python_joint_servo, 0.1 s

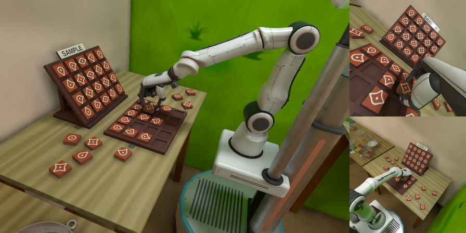R joints -11 -11 130 -35 27 26, 552 73 54, 7 -7 -100, 100 0 7, 26, tips 21 34 176, 22 98 178, 9 64 89, -15 61 80, -32 59 72. Torso joints 327. Base. Camera 229 924 602, 19 -82 -55, -94 -31 14
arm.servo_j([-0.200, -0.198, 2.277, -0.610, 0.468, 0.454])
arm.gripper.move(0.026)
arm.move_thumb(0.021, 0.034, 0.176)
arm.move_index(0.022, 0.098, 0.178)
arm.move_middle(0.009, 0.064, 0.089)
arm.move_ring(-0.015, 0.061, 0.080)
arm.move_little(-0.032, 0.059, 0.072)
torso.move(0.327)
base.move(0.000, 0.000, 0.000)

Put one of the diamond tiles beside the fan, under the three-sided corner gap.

arm.servo_j([-0.208, -0.198, 2.291, -0.652, 0.452, 0.507])
arm.gripper.move(0.011)
arm.move_thumb(0.021, 0.047, 0.173)
arm.move_index(0.023, 0.086, 0.175)
arm.move_little(-0.031, 0.059, 0.073)
